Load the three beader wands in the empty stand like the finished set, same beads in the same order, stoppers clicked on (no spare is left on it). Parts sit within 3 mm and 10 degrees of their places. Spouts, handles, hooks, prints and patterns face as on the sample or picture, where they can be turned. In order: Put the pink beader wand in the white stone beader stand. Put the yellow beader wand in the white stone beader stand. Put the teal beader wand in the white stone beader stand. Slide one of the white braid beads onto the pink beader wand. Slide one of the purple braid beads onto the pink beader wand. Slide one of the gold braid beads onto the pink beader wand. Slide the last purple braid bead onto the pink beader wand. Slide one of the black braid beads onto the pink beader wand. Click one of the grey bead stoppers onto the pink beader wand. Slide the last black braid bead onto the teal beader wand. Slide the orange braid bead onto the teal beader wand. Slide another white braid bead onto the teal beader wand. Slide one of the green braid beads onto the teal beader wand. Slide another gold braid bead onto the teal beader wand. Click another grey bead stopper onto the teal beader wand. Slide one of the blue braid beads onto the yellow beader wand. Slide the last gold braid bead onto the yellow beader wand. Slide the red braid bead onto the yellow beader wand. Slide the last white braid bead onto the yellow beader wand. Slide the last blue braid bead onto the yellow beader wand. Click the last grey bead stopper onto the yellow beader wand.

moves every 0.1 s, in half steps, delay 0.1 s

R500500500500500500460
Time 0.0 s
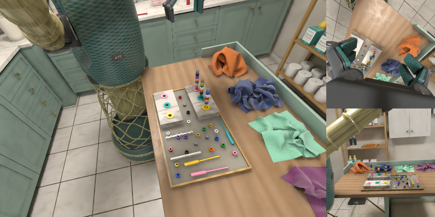C548 R514560423500600500590500544112e430498334

R502504489499504502460
R503512473498508503460
R504522453499516506500
R506530438496526510500
R507534429494532513500
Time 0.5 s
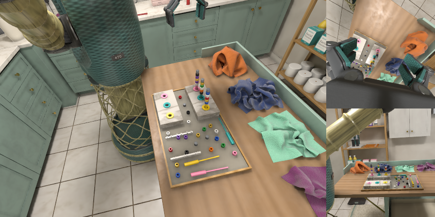C548 R514564415496600499593504535112e429499333

R508536427493532512460
R510536428491532511460
R508536427490534512460
R508534427488534511460
R508534427488534511472
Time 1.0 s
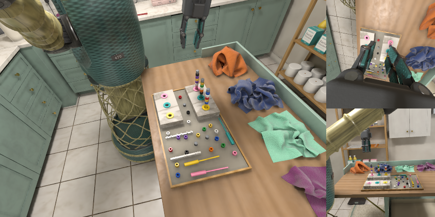C548 R517574395483598496598517504024e427501330

R508534427486534510500
R508536427486532510500
R508536427486532510500
R509536425485532509500
R508536427482532510500
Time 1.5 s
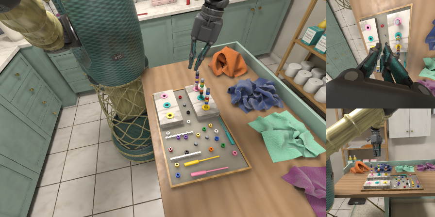C548 R519584374471595491592525470009e428502330

R509536430482530510500
R510536428483530508500
R508536427483530508500
R506536426480530509500
R508536427479530508500
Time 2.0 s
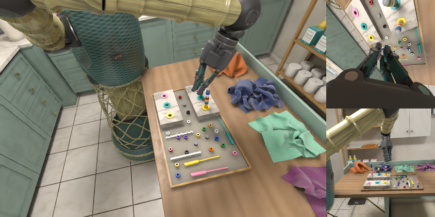C548 R521594354459590487576526440009e433505331

R510536428479530508500
R508538427479530508500
R508538427477528507500
R510538428476526508500
R510538428476526508500
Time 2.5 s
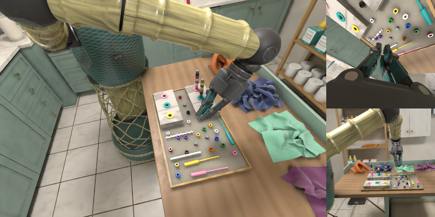C548 R523605333448583483553517417009e441510333

R510538428475528506500
R508540427473526505500
R507540429472524506500
R508540432474524507500
R507540436475522506500
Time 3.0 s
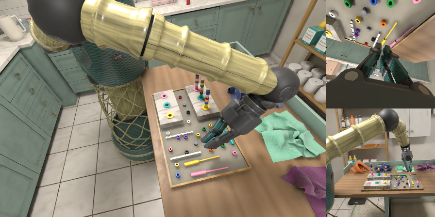C548 R526615313437575480529499404009e451521336

R506534449479518503500
R505526470485510502500
R502514485490504501500
hold
hold
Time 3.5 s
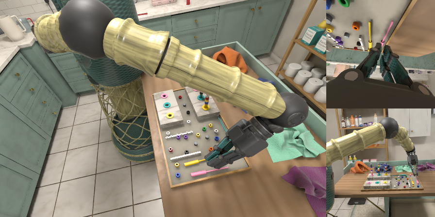C548 R527623303432570477518485403009e458531337

R500502500
R499516494500500500500
R496528491e504516498
R495530492e504512500
R499524497
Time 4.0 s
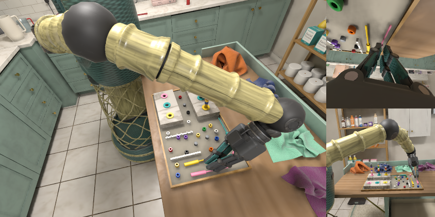C548 R526627302432570477518485403009e458533337

R500516500
R500512500
hold
hold
R500500500500500500491
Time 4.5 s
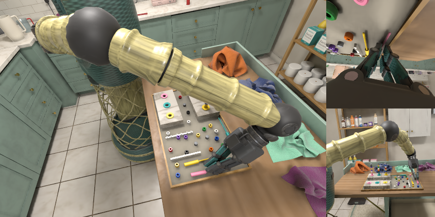C548 R526630302432570477518485403009e459535337

hold
hold
hold
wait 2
R497482505502500497500
R493462512507498493500
